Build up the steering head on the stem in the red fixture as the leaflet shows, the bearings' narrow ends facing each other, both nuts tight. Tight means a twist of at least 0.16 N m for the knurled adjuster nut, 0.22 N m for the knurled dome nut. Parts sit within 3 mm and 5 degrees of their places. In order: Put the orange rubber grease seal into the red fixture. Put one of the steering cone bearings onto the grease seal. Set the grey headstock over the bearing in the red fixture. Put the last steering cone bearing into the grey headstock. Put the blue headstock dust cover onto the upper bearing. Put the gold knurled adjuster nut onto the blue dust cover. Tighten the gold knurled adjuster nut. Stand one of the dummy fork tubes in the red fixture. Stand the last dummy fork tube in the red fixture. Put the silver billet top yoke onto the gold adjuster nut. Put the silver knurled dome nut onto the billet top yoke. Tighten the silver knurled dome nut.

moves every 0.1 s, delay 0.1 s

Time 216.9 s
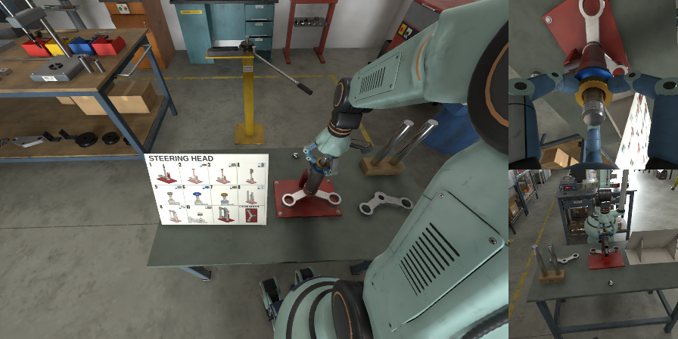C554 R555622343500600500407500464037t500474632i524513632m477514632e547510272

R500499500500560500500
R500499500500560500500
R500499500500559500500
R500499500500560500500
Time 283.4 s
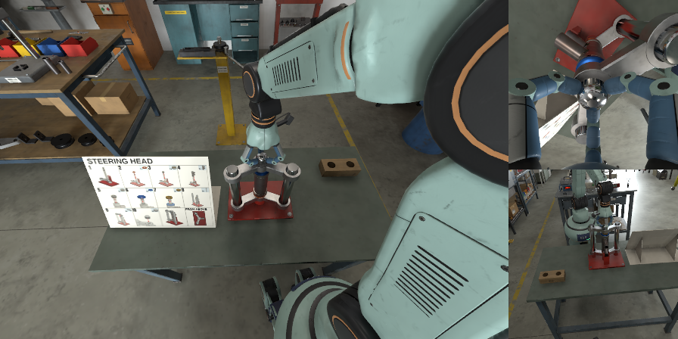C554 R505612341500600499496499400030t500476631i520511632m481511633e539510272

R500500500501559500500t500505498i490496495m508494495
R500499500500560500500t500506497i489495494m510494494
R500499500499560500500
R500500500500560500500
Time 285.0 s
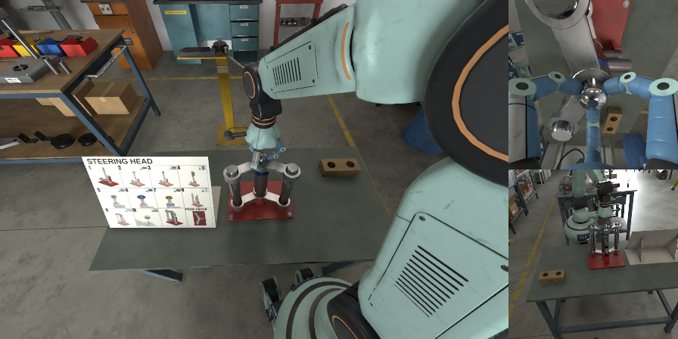C554 R505612341500600500547500589030t500476632i519511632m481511633e539510271

R499499499500560499500
R499499499500559499500
R499499499500559500500
R499499500501560500500
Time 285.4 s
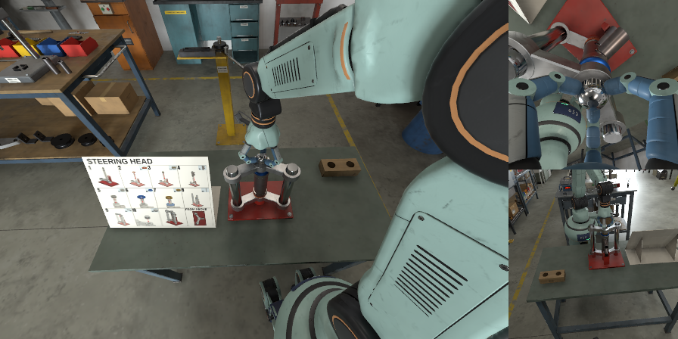C554 R505612341500600499598500519030t500476632i520511632m481511633e539510272

R499499500501559500500
R499499500500559500500i489496494m510493494
R499499500500555500500t500504498i492497496m507495496
R499499500500533499500t500501499i497499499m502499499
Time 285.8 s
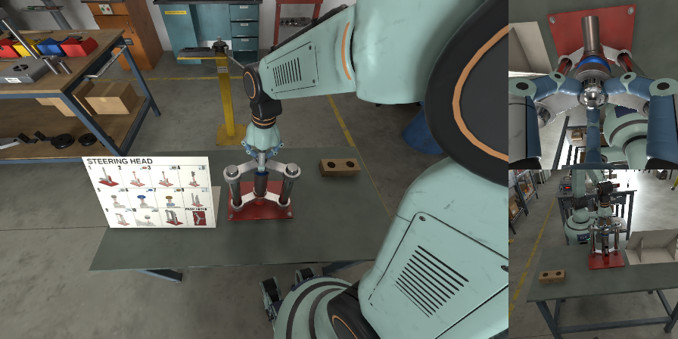C554 R505612341500600500577500436030t500476632i519511632m480511633e539510271

Rt500499500i501500500m499501500
R500499500500502500500t500497500i503501500m497502500
R500500500t500495500i503502499m496502499
Rt500496500
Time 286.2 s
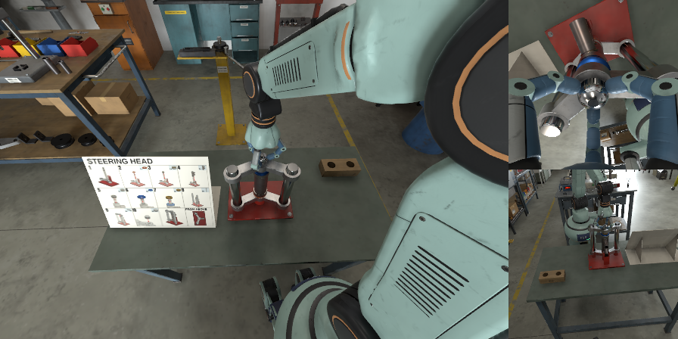C554 R505612341500600500563500422035t500474632i522512633m478513633e539510271

Rt500499500i502501500
R500500500500494500500i502501500
R500500500500472500500
R500500500500451500500
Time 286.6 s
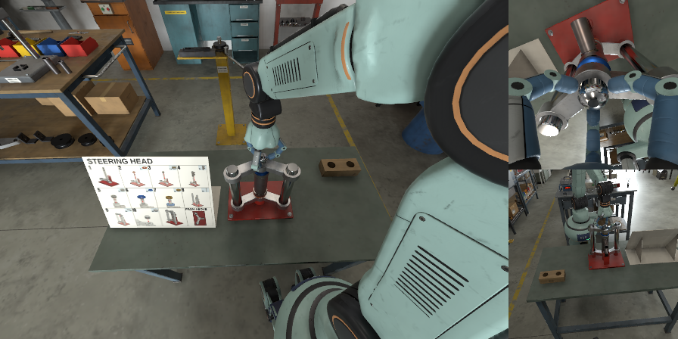C554 R505612341500600500570500428040t500472632i524514632m476514632e539510271

R500500500500443500500t500499500
R500500500500440500500
R500500500499440501500t500499501
R500500500499441501500t500500501
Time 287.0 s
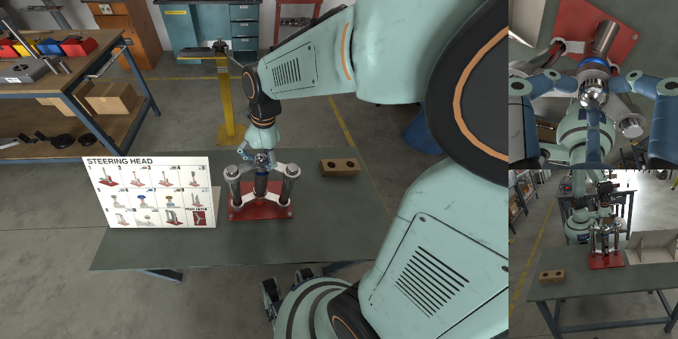C554 R505612341500600500600500507041t500471632i525514632m476514632e539510271

R500500500500441500500
R500500500500440500500
R500500500500440500500
R500500500500440501500
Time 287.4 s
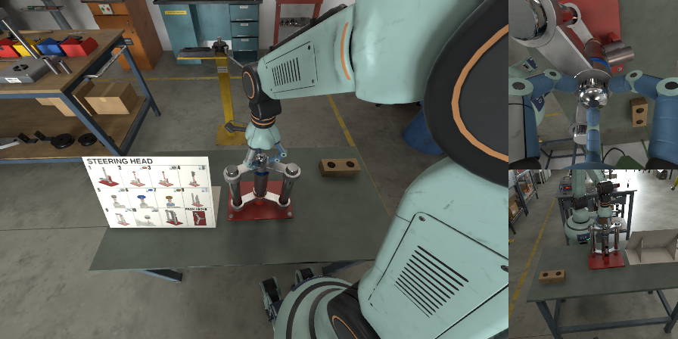C553 R505612341500600500558500581041t500471633i525514632m476514632e539510272

R500500500500440501500
R500500500500440500500
R500500500500439500500
R500500500499440500500
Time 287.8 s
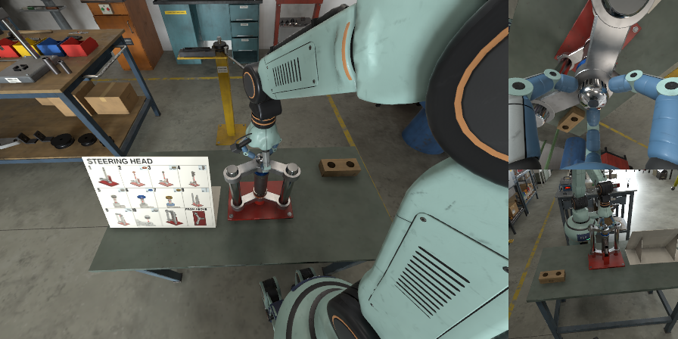C554 R505612341500600500471500596041t500472633i525514632m476514632e539510271

R500500500500441500500
R500500500500441500500
R500500500500441500500
R500500500500440500500
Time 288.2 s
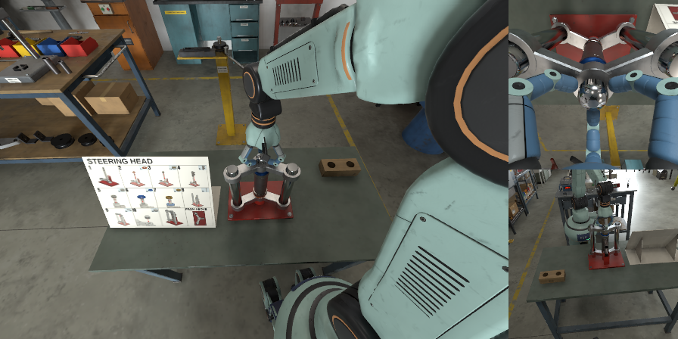C553 R505612341500600500404500527041t500472633i525514632m476514632e539510271

R500500500500440500500
R500500500500440500500
R500500500500440500500
R500500500500441500500
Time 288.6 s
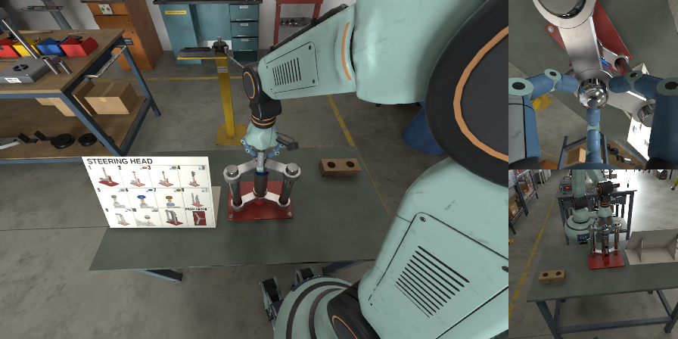C554 R505612341500600500413500451041t500472633i525514632m476514632e539510271

R500500500500441500500
R500500500500441500500t500505500i496498500m504498500
R500500500500440500500
R500500500500446500500t500505500
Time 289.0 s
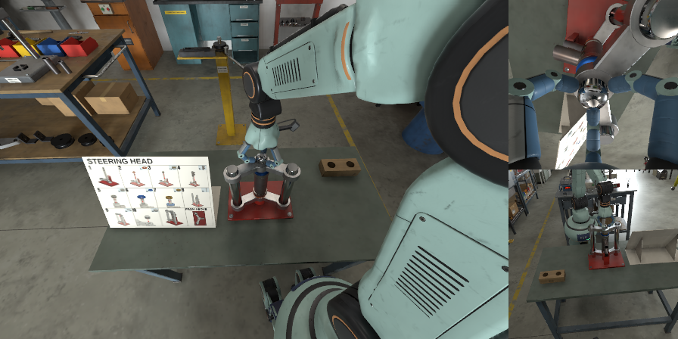C554 R505612341500600500485500401037t500474633i523513632m477513632e539510271

R500500500500469500500t500499499i496498500m504498500
R500500500500489500500i496497500m499500500
Rt500501499i498498499m502498499
R500500500t500505498i494496496m507496496
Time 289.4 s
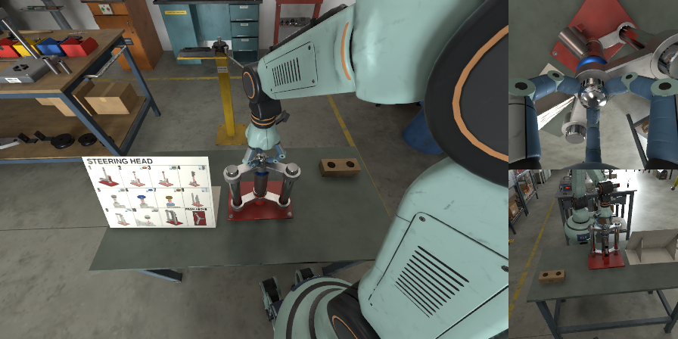C553 R505612341500600500524500403033t500474632i520512633m479512632e539510272

R500500500500506500500i495497496m506497496
R500500500500527500500t500503498m505498497
R500500500500548500500t500503498i494497497m505497497
R500500500500557500500t500504498i493497496m506496497
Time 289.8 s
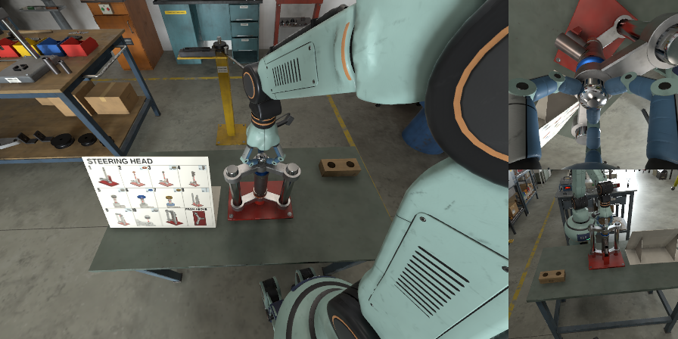C554 R505612341500600500497500400031t500476632i520511632m480512632e539510271

R500499500500560500500t500505498i492496496m507495496
R500499500500559500500i491495495m508495495
R500500500500559500500t500507497i490495494m509494494
R500499500500560500500
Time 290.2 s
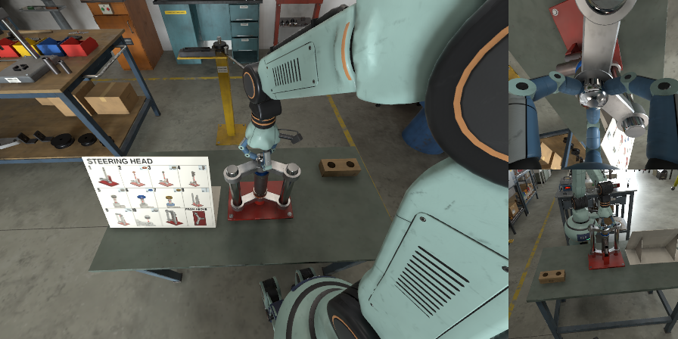C554 R505612341500600500414500449030t500476632i520511632m480511632e539510271

R500499500500561500500
R500499500500559500500t500506497i491495495m509495495
R500499500500559500500
R500499500500559500500
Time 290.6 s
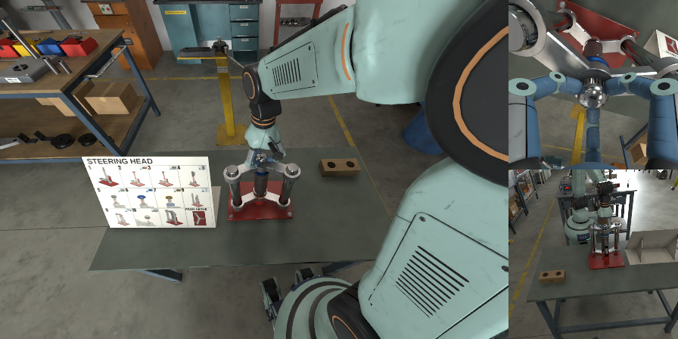C554 R505612341500600500407500536030t500477632i520511632m480511632e539510271

R500499499500559500500
R500499499500559500500
R500499499500559500500
R500499499500560500500
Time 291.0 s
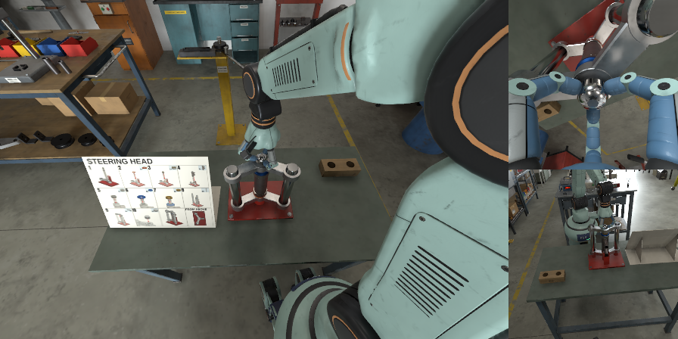C554 R505612341500600500458500591030t500477632i520511632m480511632e539510271

R500499499500561500500
R500499500500560500500
R500499500500559500500
R500499499500560499500
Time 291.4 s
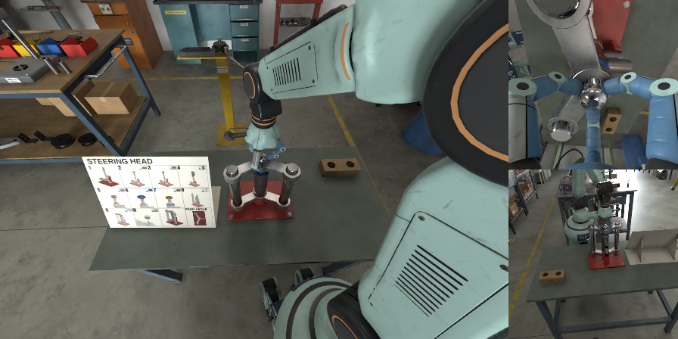C554 R505612341500600500546500589030t500477632i520511632m480511632e539510272

R500499499500560499500
R499499500500560500500
R499499500501560500500
R500499500501558499500
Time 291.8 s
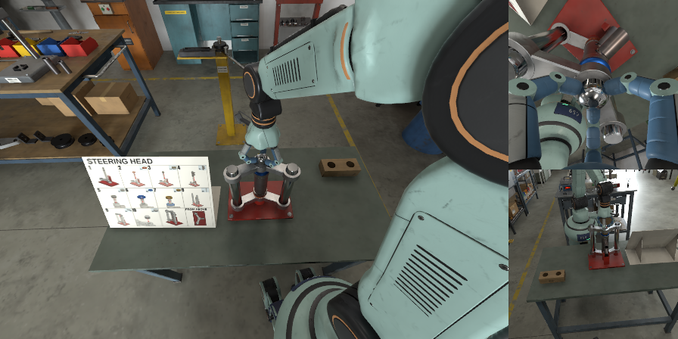C554 R505612341500600500600500509030t500477632i520511632m481512632e539510272

R500499500500560499500
R500499500500561500500
R500499500500555500500t500504497i493497496m506495496
R500499500500534500500t500501499i498499499m502499499
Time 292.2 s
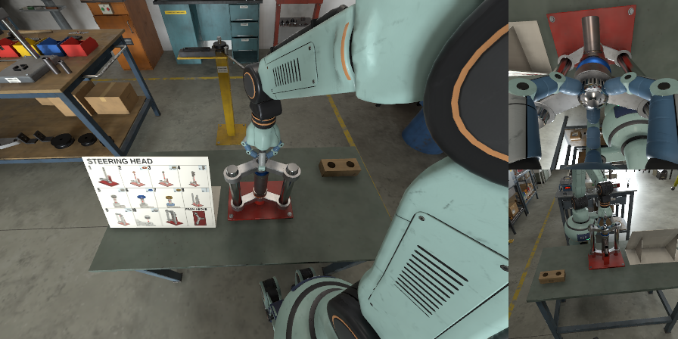C554 R505612341500600500577500436030t500477632i520511632m481511632e539510272

Rt500499500i501501500m499501500
R500499500500502500500t500497500i503502500m497502500
Rt500496500i503502500m497502500
hold
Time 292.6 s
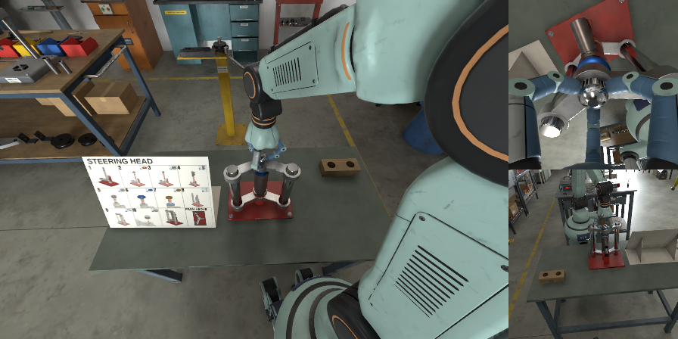C554 R505612341500600500563500422036t500474632i522513632m478513632e539510271

Ri502501500m498501500
R500500500500494500500t500499501
R500500500500473500500
R500500500500451500500
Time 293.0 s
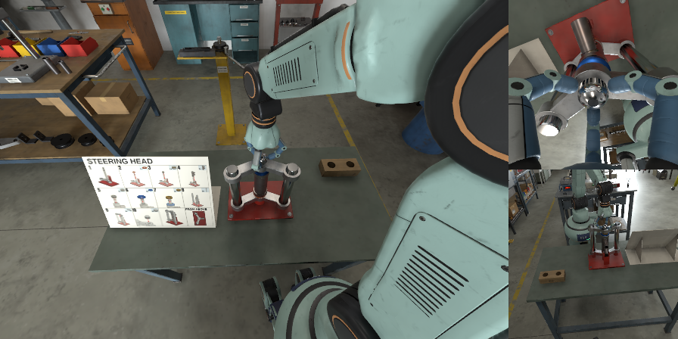C554 R505612341500600500575500434040t500472632i524514632m476514632e539510271

R500501500500441500500
R500500500500441500500m499500500
R500500500500440500500
R500500500500441500500
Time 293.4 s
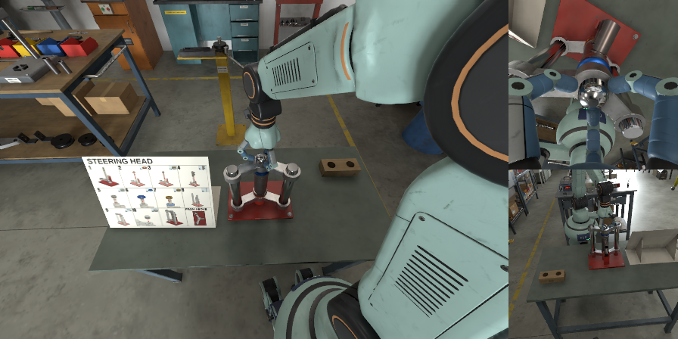C554 R505612341500600500600500507041t500471633i524514632m476514632e539510272

R500500500500441501500
R500500500499441501500
R500500500500441500500
R500500500500440500500
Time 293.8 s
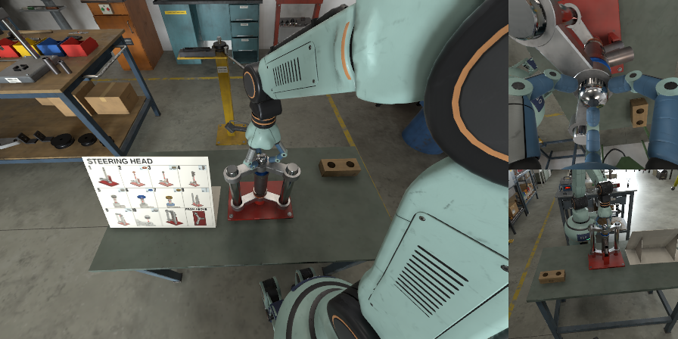C554 R505612341500600500548500588041t500471633i524514632m475514632e539510271

R500500500500441500500
R500500500500441500500
R500500500500440500500
R500500500499440500500
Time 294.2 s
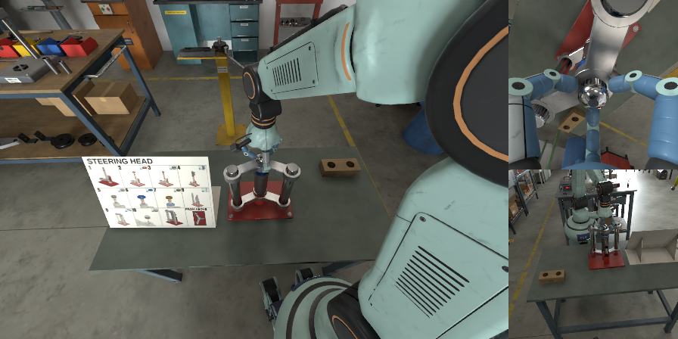C554 R505612341500600500472500596041t500471633i524514632m475514632e539510271

R500500500499441500500
R500500500500441500500
R500500500500441501500
R500500500500441500500
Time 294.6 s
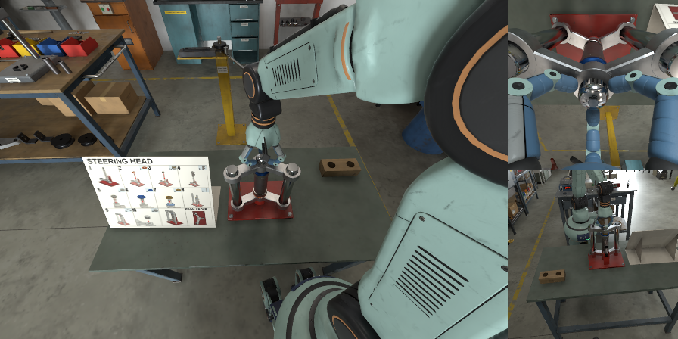C554 R505612341500600500408500539041t500471633i524514632m475514632e539510271

R500500500500440500500
R500500500500441500500
R500500500500441500500
R500500500500440500500
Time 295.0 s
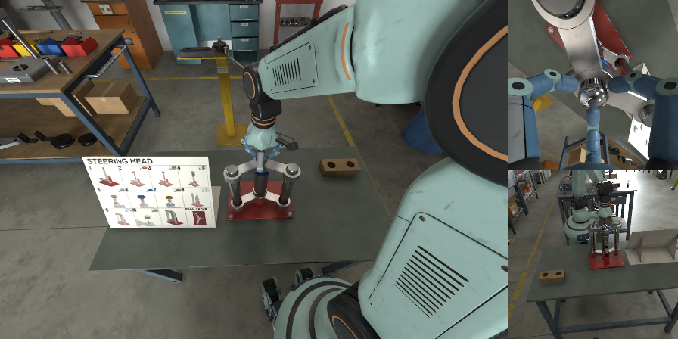C554 R505612341500600500413500451041t500471633i524514632m475514632e539510271

R500500500500441500500
R500500500500440500500t500506500i496498500m504498500
R500500500500441500500
R500500500500447500500i496498500m504498500
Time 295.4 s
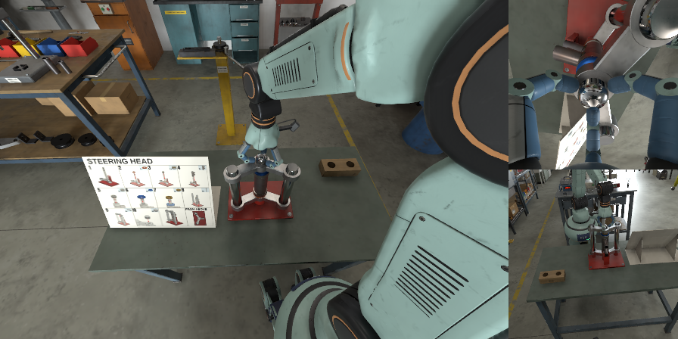C554 R505612341500600500494500400035t500475633i522513632m478513632e539510272

R500500500500467500500t500498500i496497500m504498500
R500500499500489500500t500498500i500499500m501500500
Rt500502498i496497498m504498498
Rt500506497i492495495m508496495
